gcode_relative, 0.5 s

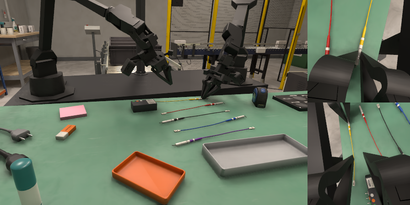R 341 -35 88, 1 53 -85, 100 -2 -1, 20. L 326 128 12, 2 -45 -89, -99 9 -7, 6. Camera 968 -283 275, -89 28 -37, 29 96 2

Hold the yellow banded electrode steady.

T1 G91 G1 X-20.0 Y45.7 Z20.4 A3.1 B-0.5 C-0.2 S20.5
T2 G91 G1 X-0.5 Y0.1 Z-0.1 A0.1 B0.1 C-0.1 S0.0
